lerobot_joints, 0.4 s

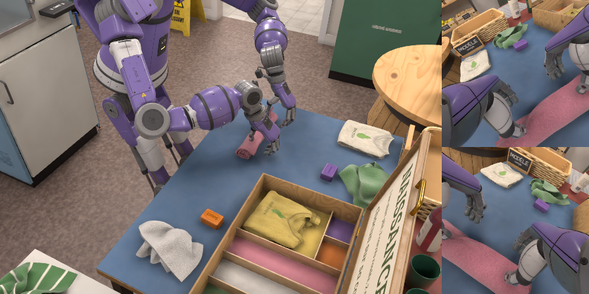R joints 53 30 -54 102 35 -79 52, 443 -59 839, -32 13 -94, 95 8 -31, 46, tips 15 16 124, 21 77 125, 4 77 125, -13 77 122. L joints 72 40 -81 106 42 -66 69, 442 71 847, -26 -14 -96, -96 9 25, 47, tips 15 -16 125, 21 -78 125, 4 -78 126, -12 -78 122. Torso joints 487. Base. Camera 765 -1006 1699, -33 67 -66, 89 45 0
{"right_j1.pos": 52.8, "right_j2.pos": 29.7, "right_j3.pos": -54.4, "right_j4.pos": 101.5, "right_j5.pos": 35.3, "right_j6.pos": -79.4, "right_j7.pos": 52.5, "right_grip.pos": 48, "right_thumb_x.pos": 14.8, "right_thumb_y.pos": 16.2, "right_thumb_z.pos": 124.2, "right_index_x.pos": 21.3, "right_index_y.pos": 76.7, "right_index_z.pos": 125.3, "right_middle_x.pos": 4.0, "right_middle_y.pos": 76.9, "right_middle_z.pos": 125.1, "right_ring_x.pos": -12.6, "right_ring_y.pos": 77.3, "right_ring_z.pos": 121.8, "left_j1.pos": 71.6, "left_j2.pos": 39.8, "left_j3.pos": -80.8, "left_j4.pos": 105.8, "left_j5.pos": 41.7, "left_j6.pos": -66.0, "left_j7.pos": 69.0, "left_grip.pos": 49, "left_thumb_x.pos": 14.5, "left_thumb_y.pos": -15.8, "left_thumb_z.pos": 124.5, "left_index_x.pos": 21.3, "left_index_y.pos": -77.7, "left_index_z.pos": 125.3, "left_middle_x.pos": 3.9, "left_middle_y.pos": -77.9, "left_middle_z.pos": 125.6, "left_ring_x.pos": -12.4, "left_ring_y.pos": -78.4, "left_ring_z.pos": 121.8, "t1.pos": 486.8, "forward.pos": 0.0, "left.pos": 0.0, "turn_left.pos": 0.0}

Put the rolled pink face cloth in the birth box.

{"right_j1.pos": 52.8, "right_j2.pos": 29.8, "right_j3.pos": -54.3, "right_j4.pos": 101.6, "right_j5.pos": 35.3, "right_j6.pos": -79.4, "right_j7.pos": 52.4, "right_grip.pos": 48, "right_thumb_x.pos": 15.0, "right_thumb_y.pos": 16.0, "right_thumb_z.pos": 124.2, "right_index_x.pos": 21.3, "right_index_y.pos": 76.6, "right_index_z.pos": 125.3, "right_middle_x.pos": 4.1, "right_middle_y.pos": 77.7, "right_middle_z.pos": 125.0, "right_ring_x.pos": -12.6, "right_ring_y.pos": 77.2, "right_ring_z.pos": 121.8, "left_j1.pos": 69.1, "left_j2.pos": 44.7, "left_j3.pos": -80.9, "left_j4.pos": 116.0, "left_j5.pos": 28.4, "left_j6.pos": -65.4, "left_j7.pos": 76.4, "left_grip.pos": 56, "left_thumb_x.pos": 14.5, "left_thumb_y.pos": -12.4, "left_thumb_z.pos": 124.5, "left_index_x.pos": 21.3, "left_index_y.pos": -81.4, "left_index_z.pos": 125.3, "left_middle_x.pos": 3.9, "left_middle_y.pos": -81.6, "left_middle_z.pos": 125.6, "left_ring_x.pos": -12.4, "left_ring_y.pos": -82.1, "left_ring_z.pos": 121.8, "t1.pos": 486.7, "forward.pos": 0.0, "left.pos": 0.0, "turn_left.pos": 0.0}
